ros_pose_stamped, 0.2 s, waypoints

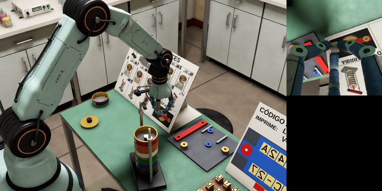R 509 6 105, 1 -1 -100, 79 62 0, 15, tips 0 -16 147, 13 7 147, -14 7 147. Base. Camera -131 -763 922, 47 65 -59, 79 -61 -4
pose: {position: {x: 0.5091, y: 0.0059, z: 0.1046}, orientation: {x: 0.436, y: 0.900, z: -0.002, w: 0.008}}
gripper: {position: 0.0149}
thumb: {thumb_x: 0.0000, thumb_y: -0.0159, thumb_z: 0.1465}
index: {index_x: 0.0130, index_y: 0.0073, index_z: 0.1466}
middle: {middle_x: -0.0136, middle_y: 0.0075, middle_z: 0.1466}
base: {forward: 0.0000, left: 0.0000, turn_left: 0.000}

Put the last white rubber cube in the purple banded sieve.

pose: {position: {x: 0.4947, y: 0.0555, z: 0.1008}, orientation: {x: 0.429, y: 0.903, z: 0.001, w: 0.005}}
gripper: {position: 0.0000}
thumb: {thumb_x: 0.0000, thumb_y: -0.0101, thumb_z: 0.1438}
index: {index_x: 0.0069, index_y: 0.0041, index_z: 0.1437}
middle: {middle_x: -0.0066, middle_y: 0.0026, middle_z: 0.1428}
base: {forward: -0.0001, left: 0.0001, turn_left: 0.000}
